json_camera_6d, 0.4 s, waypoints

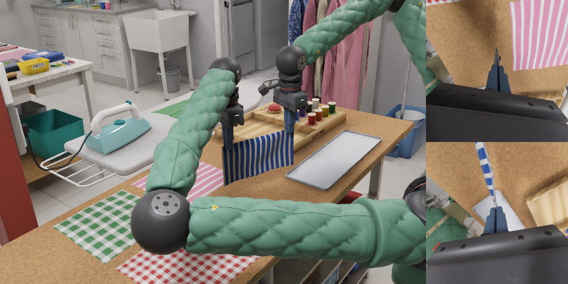R 232 -42 1318, 5 91 42, -45 -35 82, 2. L 44 7 1236, 6 91 42, -45 -35 82, 2. Base. Camera 706, -5 -91 -42
{"right": {"position": [0.232, -0.042, 1.318], "rotation": [-0.892, 0.232, -0.389, -0.450, -0.354, 0.820], "gripper": 0.002}, "left": {"position": [0.044, 0.007, 1.236], "rotation": [-0.892, 0.234, -0.387, -0.449, -0.349, 0.822], "gripper": 0.002}, "base": [0.000, 0.000, 0.000]}

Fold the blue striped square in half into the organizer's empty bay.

{"right": {"position": [0.251, -0.061, 1.351], "rotation": [-0.962, 0.162, -0.218, -0.266, -0.399, 0.878], "gripper": 0.005}, "left": {"position": [0.047, -0.027, 1.304], "rotation": [-0.963, 0.157, -0.219, -0.265, -0.391, 0.881], "gripper": 0.005}, "base": [0.000, 0.000, 0.000]}
